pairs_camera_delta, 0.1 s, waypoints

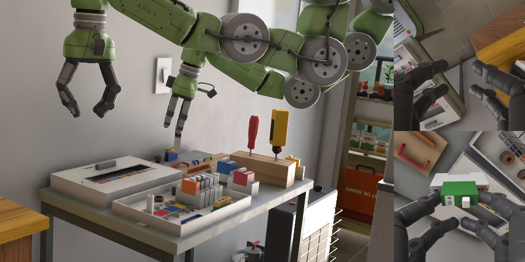R -68 -14 1503, -30 93 20, 3 22 -97, 39, tips 18 -27 147, 18 28 147, -18 9 141, -18 -9 141. L -208 -43 1009, -7 97 21, -92 1 -38, 29, tips 18 23 146, 18 -22 146, -18 -22 146, -18 22 146. Base. Camera 1313, 8 -98 -21

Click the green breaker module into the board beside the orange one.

R: position x=-3 y=+5 z=-56 rotation rx=+1.7 ry=-12.1 rz=-2.6 grip=-15 thumb thumb_x=+0 thumb_y=+15 thumb_z=-4 index index_x=+0 index_y=-23 index_z=-7 middle middle_x=+0 middle_y=+0 middle_z=+0 ring ring_x=+0 ring_y=+0 ring_z=+0 | L: position x=+0 y=+0 z=+0 rotation rx=-0.3 ry=+0.3 rz=+0.3 grip=-1 thumb thumb_x=+0 thumb_y=+0 thumb_z=+0 index index_x=+0 index_y=+0 index_z=+0 middle middle_x=+0 middle_y=+0 middle_z=+0 ring ring_x=+0 ring_y=+1 ring_z=+0 | base forward=+0 left=+0 turn_left=+0.0
